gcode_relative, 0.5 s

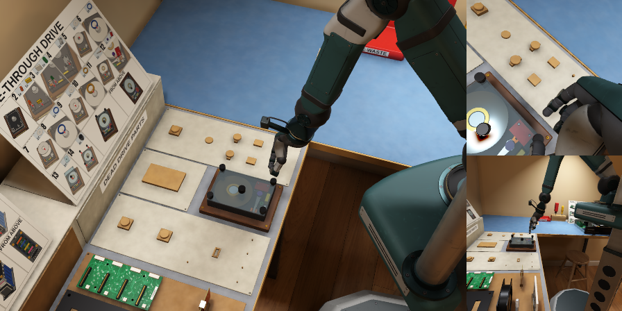R 377 274 88, -33 44 -83, 80 -33 -50, 28, tips 17 23 106, 15 88 125, 7 44 74. Base. Camera -340 606 1145, 59 -19 -79, -31 -95 0

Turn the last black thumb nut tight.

G91 G1 X0.2 Y-1.8 Z-5.3 A-12.9 B-10.1 C45.1 S19.5
M100 (thumb) -0.8 -0.3 0.8
M100 (index) 0.9 -12.0 -17.6
M100 (middle) -1.0 -0.1 0.6
